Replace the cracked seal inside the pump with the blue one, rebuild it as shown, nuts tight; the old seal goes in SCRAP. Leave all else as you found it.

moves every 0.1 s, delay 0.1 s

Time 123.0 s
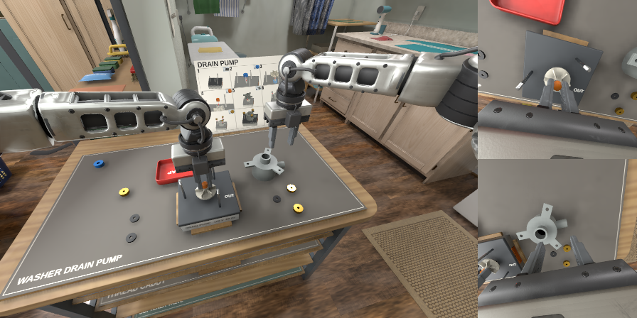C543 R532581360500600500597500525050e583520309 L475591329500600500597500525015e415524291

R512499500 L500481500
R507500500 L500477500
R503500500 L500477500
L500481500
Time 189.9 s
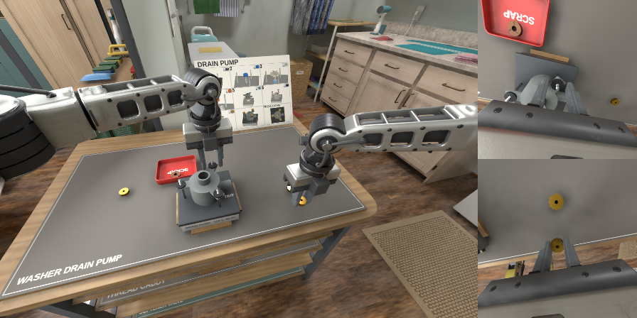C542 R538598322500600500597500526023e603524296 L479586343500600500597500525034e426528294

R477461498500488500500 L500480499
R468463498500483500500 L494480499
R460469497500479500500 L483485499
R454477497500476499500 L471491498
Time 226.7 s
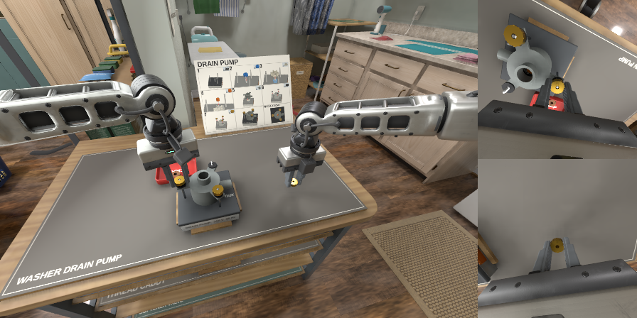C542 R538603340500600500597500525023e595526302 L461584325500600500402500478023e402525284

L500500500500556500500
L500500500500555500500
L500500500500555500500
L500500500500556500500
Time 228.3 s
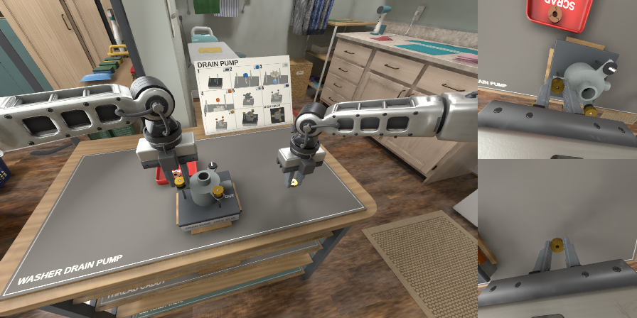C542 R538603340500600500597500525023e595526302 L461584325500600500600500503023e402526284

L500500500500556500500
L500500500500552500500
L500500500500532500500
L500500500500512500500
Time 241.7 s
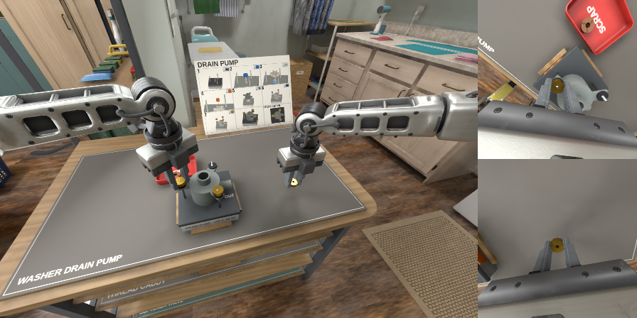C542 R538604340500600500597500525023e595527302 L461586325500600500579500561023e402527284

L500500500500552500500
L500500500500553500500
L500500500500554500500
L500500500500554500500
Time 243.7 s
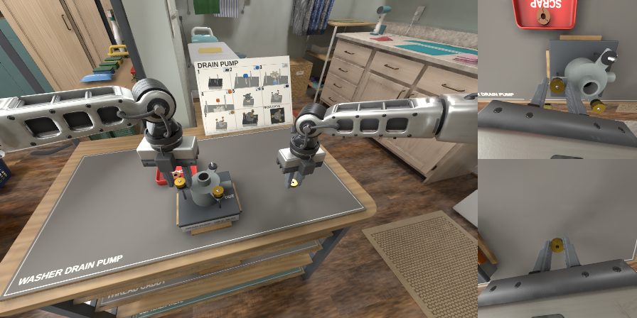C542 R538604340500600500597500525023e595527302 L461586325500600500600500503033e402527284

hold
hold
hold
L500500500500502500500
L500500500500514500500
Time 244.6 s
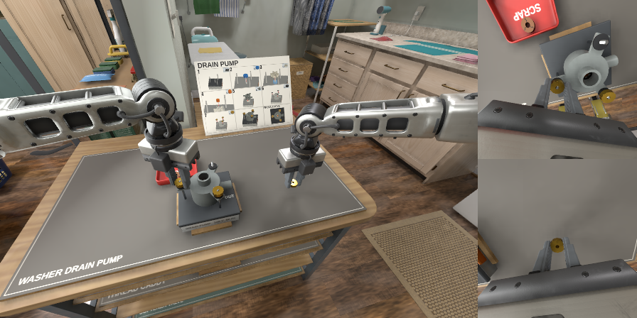C542 R538604340500600500597500525023e595527302 L461586325500600500592500461025e402528284

L500500500500509500500
hold
hold
R500495500 L500500500500500500511
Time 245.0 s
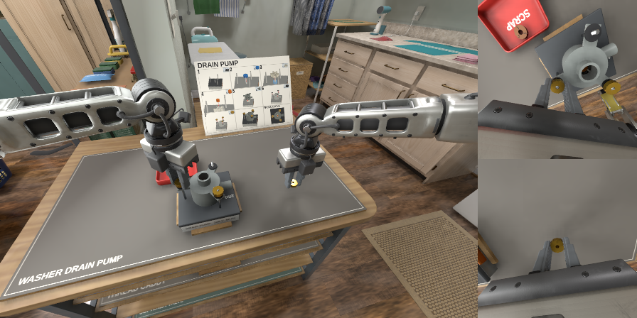C542 R538604340500600500597500525023e595527302 L461586325500600500589500454025e402528284

R499487500
R496476501500498500500
R490467500500496500500 L500499500
R479462501500493500500 L500494500
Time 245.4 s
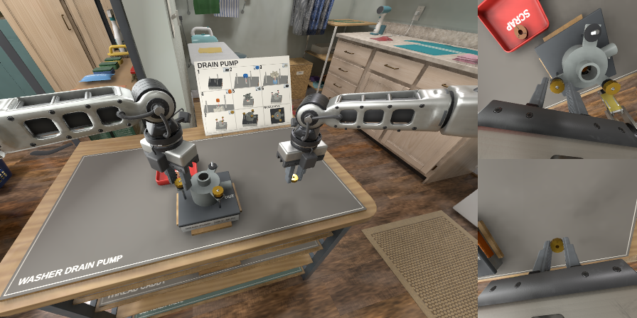C542 R536594340500600500596500528023e595524302 L461586325500600500589500454036e402528284

R468461501500490500500 L500488500
R459467502500487500500e468481516 L498484500500499500500
R453474502500485500500e463486517 L494483499500497500500
R450482502500484500500e458491517 L482488495500493500500
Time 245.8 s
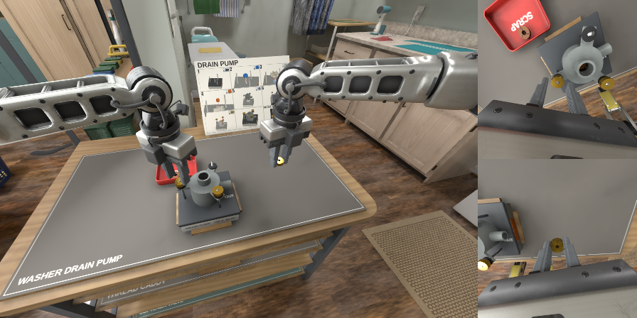C542 R519579341500600500589500545023e583516308 L460579325500600500590500456036e401524284

R448487502499483500500 L470494492500488500500e478494483
R446491503500483500500 L458500489500482500500
R446495502500483500500 L450503487500479500534
R448499502501484501500 L446504486500478500500
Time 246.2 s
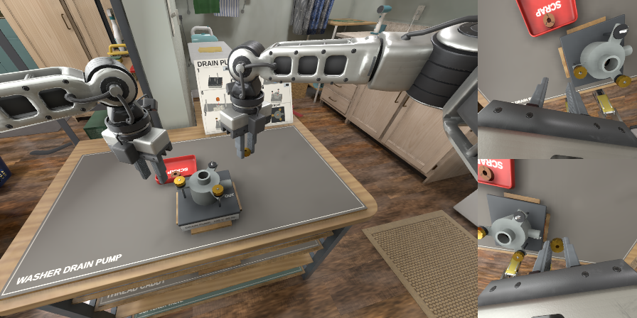C542 R496575342501600499575500566023e562514314 L443577321500600501598500479038e389523273

R452502502501485501500 L446505486499478500500
R464506502500488500500 L448505487499478500500
R477510501500492500500 L451504487500479500500
R489513501 L460503489500483500500
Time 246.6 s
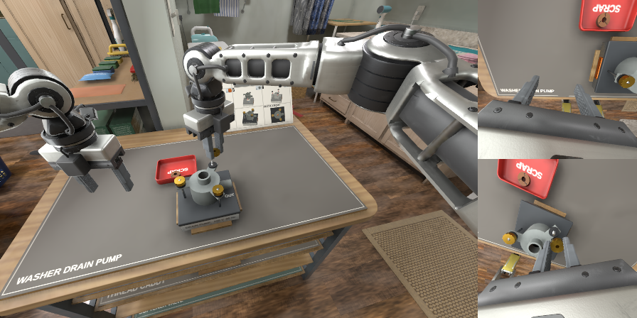C542 R480577343501600499562500579023e546517315 L421579315501600500599499512070e377525257

R497513501 L470502492500488501500e491498481
R500511501 L482502496499492501500
R501507500 L490501498500496500500
R501504500
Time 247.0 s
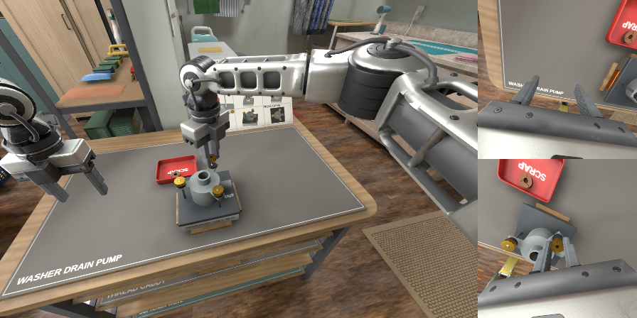C542 R479582343500600500561500579023e545520315 L411581312500600500597500525070e374525250

hold
R500500500
hold
hold
R500503500
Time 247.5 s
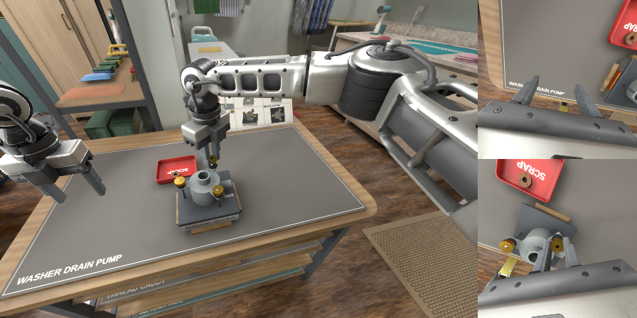C542 R479582343500600500561500579023e545520315 L411581312500600500597500525070e374525250

R500506500
R500507500
R500505500500503500500
R500502500500523500500
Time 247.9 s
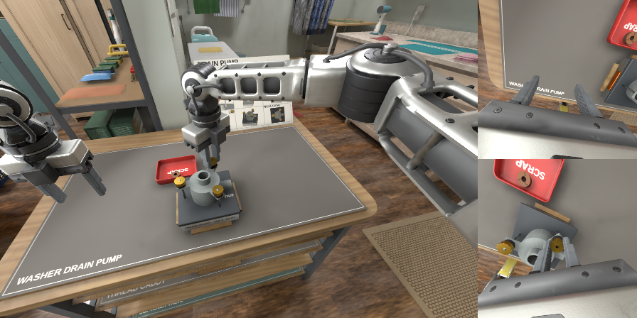C542 R479584343500600500562500579023e545521316 L411581312500600500597500525070e374525250

R500502500500544500500
R500502500500554500500e500494499
R500502500500556500500
R500502500500556500500
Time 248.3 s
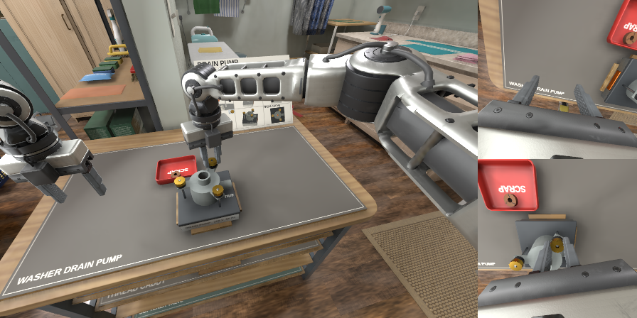C542 R479585343500600500596500527023e545519315 L411581312500600500597500525070e374525250

R500502500500556500500
R500502500500556500500
R500502500500556500500
R500502500500556500500
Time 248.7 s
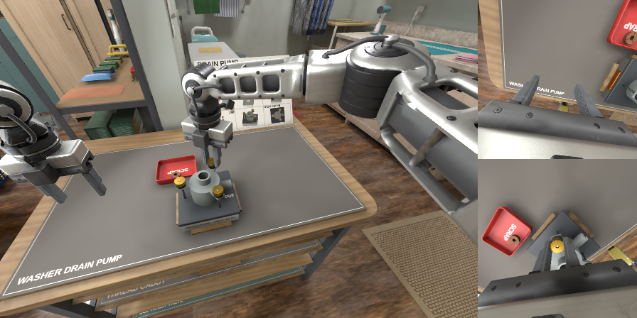C542 R479585343500600500584500447023e545518315 L411581312500600500597500525070e374525250

R500502500500556500500e497493499
R500502500500556500500
R500502500500556500500
R500502500500556500500
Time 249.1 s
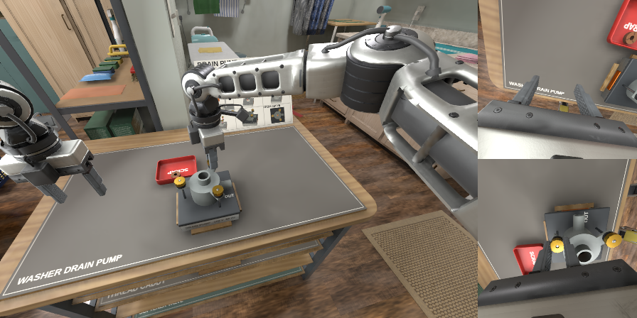C542 R479585343500600500517500401023e544515315 L411581312500600500597500525070e374525250

R500502500500556500500
R500502500500556500500
R500502500500556500500
R500502500500556500500e496492498
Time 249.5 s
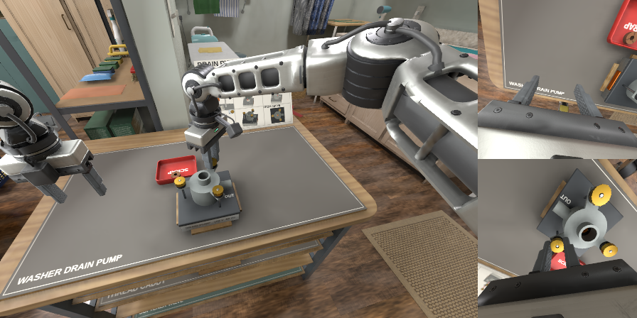C542 R479585343500600500439500421023e543514314 L411581312500600500597500525070e374525250

R500502500500556500500
R500502500500556500500
R500502500500556500500
R500502500500556500500
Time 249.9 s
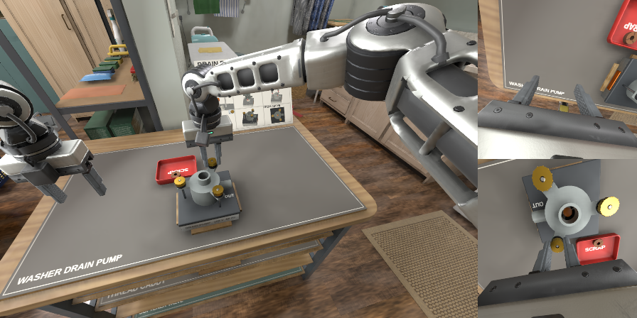C542 R479585343500600500400500492023e542510313 L411581312500600500597500525070e374525250

R500502500500556500500
R500502500500556500500
R500502500500556500500e494490496
R500502500500556500500
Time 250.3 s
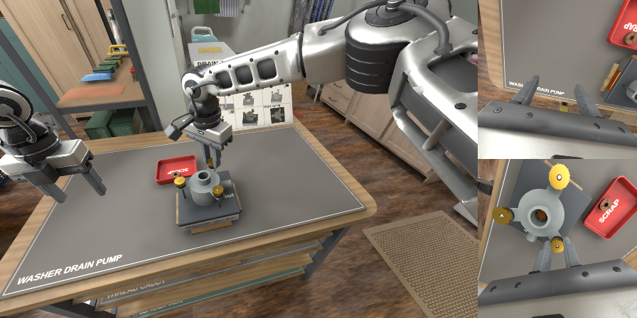C542 R479585343500600500427500569023e540507312 L411581312500600500597500525070e374525250

R500502500500552500500
R500502500500533500500
hold
R500502500500502500500
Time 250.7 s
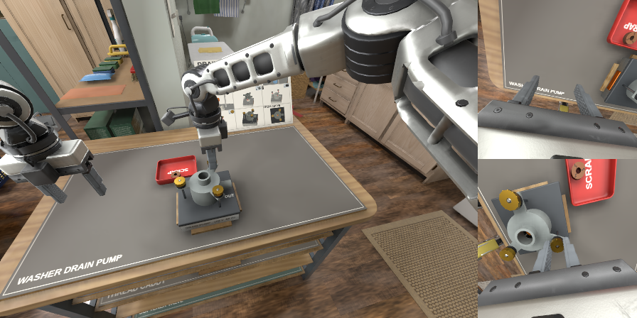C542 R479585343500600500479500598023e539504311 L411581312500600500597500525070e374525250

hold
R500502500500500500510
R500502500500498500500
R500502500500492500500
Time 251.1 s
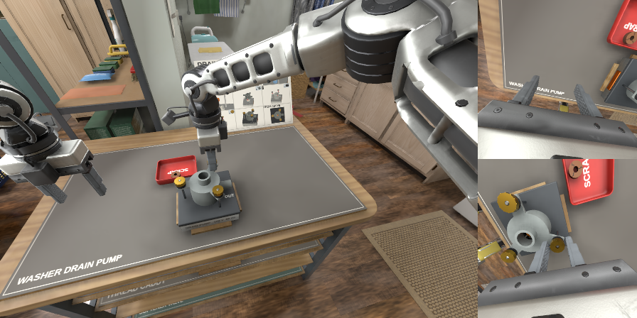C542 R479585343500600500478500598033e538505311 L411581312500600500597500525070e374525250

R500500500500474500500
R500500500500455500500
R500500500500447500500
R500499500500445500500
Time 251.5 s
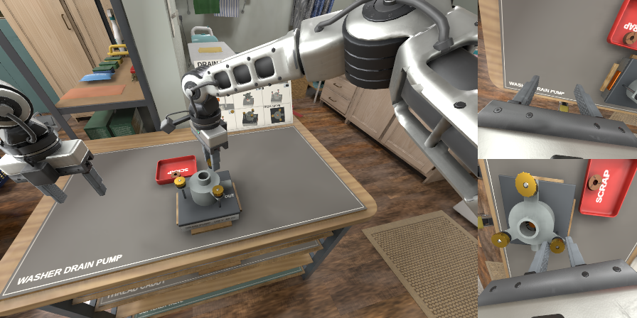C542 R479585343500600500429500571033e540507312 L411581312500600500597500525070e374525250

R500499500500445500500
R500500500500445500500
R500500500500445500500
R500499500500445500500
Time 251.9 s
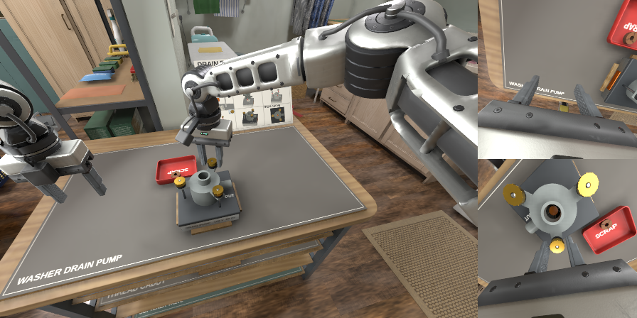C542 R479585343500600500400500496033e542511313 L411581312500600500597500525070e374525250

R500499500500445500500e502503501
R500500500500445500500
R500500500500445500500
R500500500500445500500
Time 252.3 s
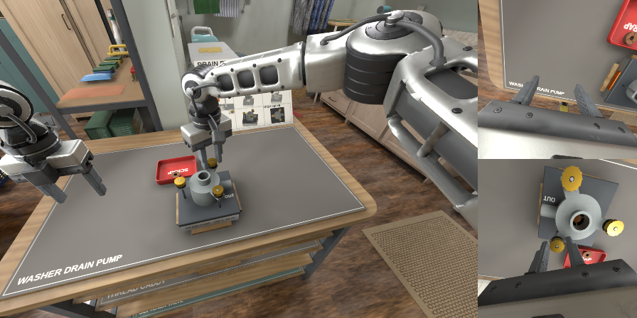C542 R479585343500600500435500424033e543513314 L411581312500600500597500525070e374525250

R500500500500445500500
R500500500500445500500
R500500500500445500500
R500500500500445500500
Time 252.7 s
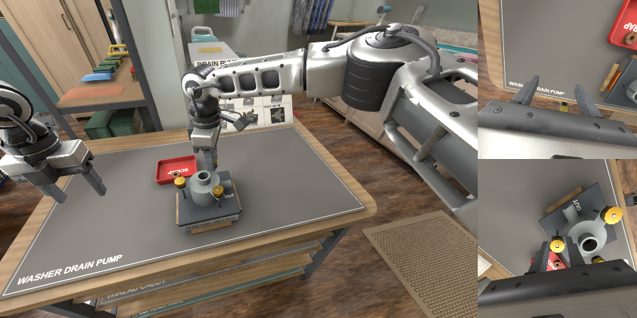C542 R479585343500600500512500401033e544516315 L411581312500600500597500525070e374525250

R500500500500445500500
R500500500500445500500
R500500500500445500500e501501500
R500500500500444500500
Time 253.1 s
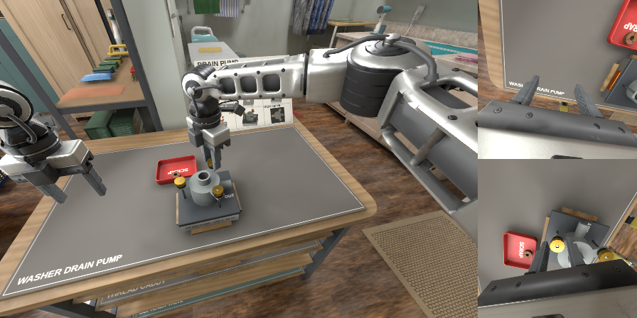C542 R479585343500600500581500442033e545518315 L411581312500600500597500525070e374525250

R500500500500444500500
R500501500500445499500
R500500500500445499500
R499500500500445500500
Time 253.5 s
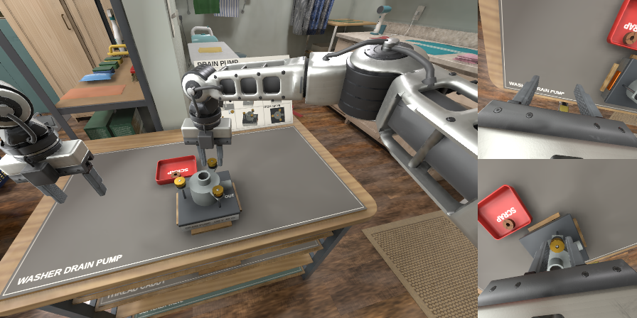C542 R479585343500600500598500521033e545520315 L411581312500600500597500525070e374525250

R500500500500445500500
R500500500500449500500
R500500500500468500500
R500500500500488500500
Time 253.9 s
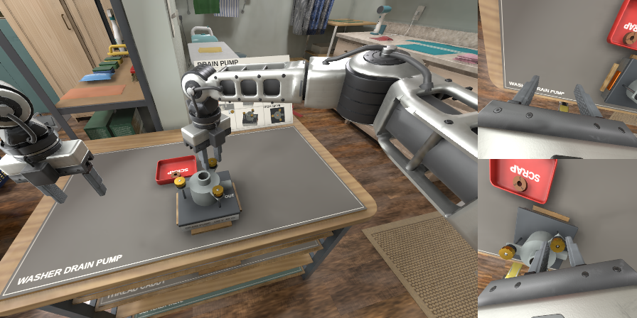C542 R479585343500600500562500578033e545522316 L411581312500600500597500525070e374525250

hold
hold
R500500500500501500467
hold
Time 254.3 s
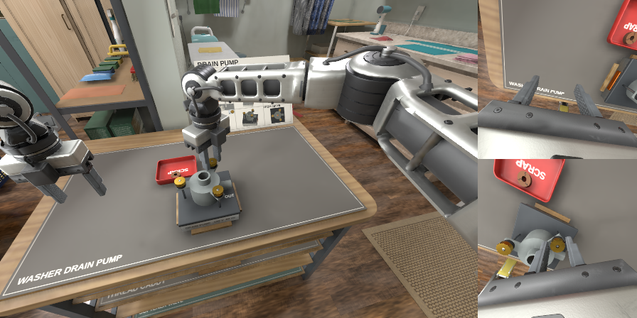C542 R479585343500600500561500579024e546522316 L411581312500600500597500525070e374525250

hold
hold
R500500500500504500500
R500500500500523500500
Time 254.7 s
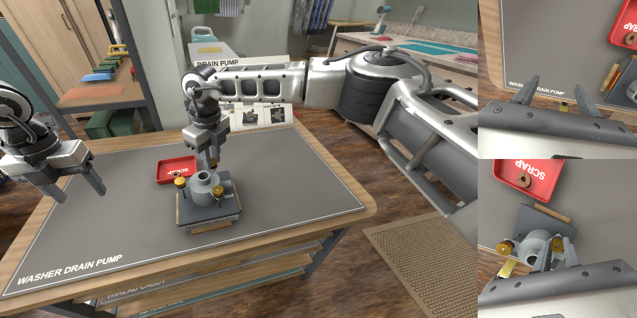C542 R479585343500600500563500578023e545522316 L411581312500600500597500525070e374525250

R500500500500544500500e499493499
R500500500500553500500
R500500500500555500500
R500500500500556500500
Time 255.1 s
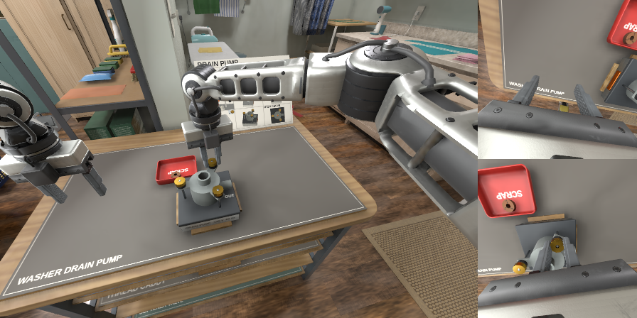C542 R479585343500600500599500516023e545520315 L411581312500600500597500525070e374525250

R500500500500556500500
R500500500500555500500
R500500500500555500500
R500500500500556500500
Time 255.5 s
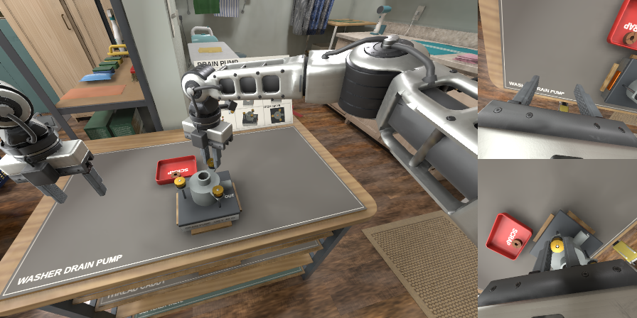C542 R479585343500600500579500438023e545518315 L411581312500600500597500525070e374525250

R500500500500556500500e497493499
R500500500500556500500
R500500500500556500500
R500500500500555500500
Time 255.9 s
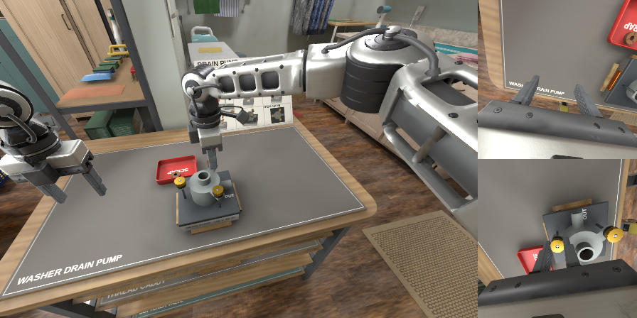C542 R479585343500600500506500400023e544516315 L411581312500600500597500525070e374525250

R500500500500555500500
R500500500500556500500
R500500500500556500500
R500500500500556500500e496491498
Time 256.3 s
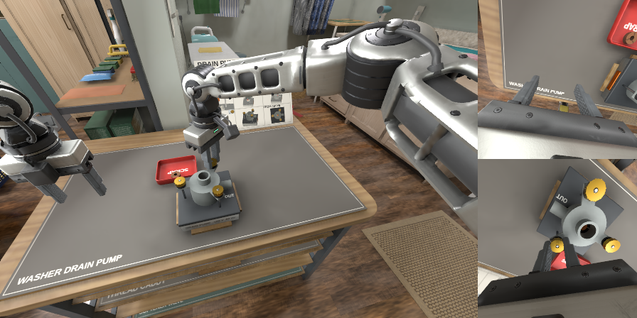C542 R479585343500600500430500428023e544514314 L411581312500600500597500525070e374525250

R500500500500556500500
R500500500500555500500
R500500500500555500500
R500500500500556500500
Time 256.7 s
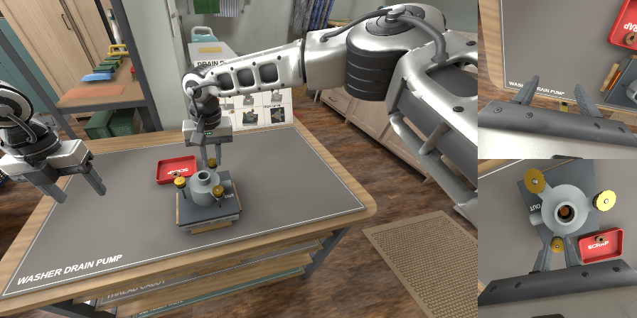C542 R479585343500600500400500503023e542510313 L411581312500600500597500525070e374525250

R500500500500556500500
R500500500500556500500
R500500500500556500500
R500500500500555500500e493490496
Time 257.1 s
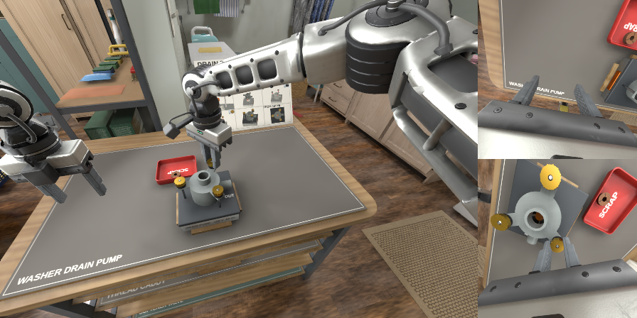C542 R479585343500600500436500576023e541507312 L411581312500600500597500525070e374525250

R500500500500551500500
R500500500500532500500
R500500500500512500500
hold
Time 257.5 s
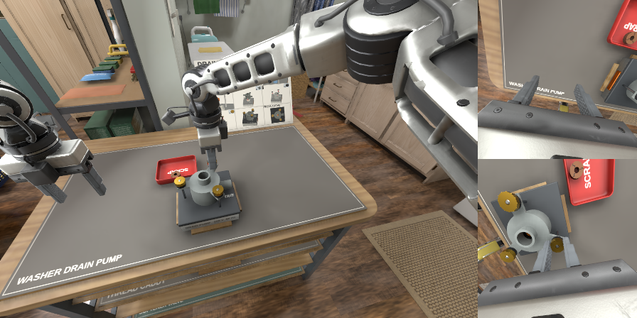C542 R479585343500600500479500598023e539505311 L411581312500600500597500525070e374525250

hold
R500500500500497500510
R500500500500492500500
R500500500500474500500
